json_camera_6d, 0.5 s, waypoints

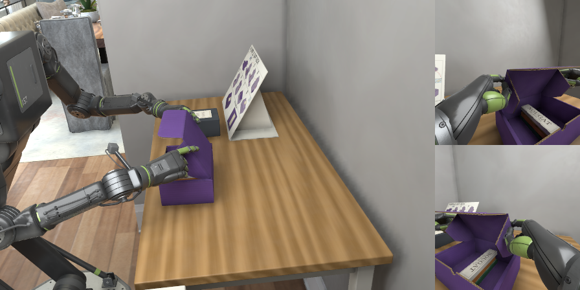R -106 58 1169, 30 16 94, 82 -55 -17, 0, tips 33 80 92, 29 112 121, 6 40 64, -10 38 59, -22 37 55. L -108 -42 1363, 34 84 -42, -81 49 32, 0, tips 33 -79 93, 29 -111 121, 5 -40 64, -10 -38 59, -22 -37 54. Base. Camera 701, -6 -89 -45
{"right": {"position": [-0.106, 0.058, 1.169], "rotation": [-0.490, -0.821, 0.293, 0.819, -0.549, -0.169], "gripper": 0.000, "thumb": [0.033, 0.080, 0.092], "index": [0.029, 0.112, 0.121], "middle": [0.006, 0.040, 0.064], "ring": [-0.010, 0.038, 0.059], "little": [-0.022, 0.037, 0.055]}, "left": {"position": [-0.108, -0.042, 1.363], "rotation": [-0.480, -0.232, -0.846, -0.809, 0.490, 0.324], "gripper": 0.000, "thumb": [0.033, -0.079, 0.093], "index": [0.029, -0.111, 0.121], "middle": [0.005, -0.040, 0.064], "ring": [-0.010, -0.038, 0.059], "little": [-0.022, -0.037, 0.054]}, "base": [0.000, 0.000, 0.000]}

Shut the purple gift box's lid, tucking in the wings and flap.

{"right": {"position": [-0.138, 0.097, 1.190], "rotation": [-0.556, -0.767, 0.320, 0.753, -0.628, -0.197], "gripper": 0.000, "thumb": [0.034, 0.075, 0.098], "index": [0.028, 0.107, 0.122], "middle": [0.006, 0.040, 0.064], "ring": [-0.010, 0.037, 0.060], "little": [-0.022, 0.037, 0.055]}, "left": {"position": [-0.138, -0.002, 1.383], "rotation": [-0.542, -0.169, -0.823, -0.738, 0.565, 0.369], "gripper": 0.000, "thumb": [0.033, -0.075, 0.099], "index": [0.029, -0.110, 0.121], "middle": [0.005, -0.040, 0.064], "ring": [-0.010, -0.037, 0.059], "little": [-0.023, -0.037, 0.055]}, "base": [0.000, 0.000, 0.000]}
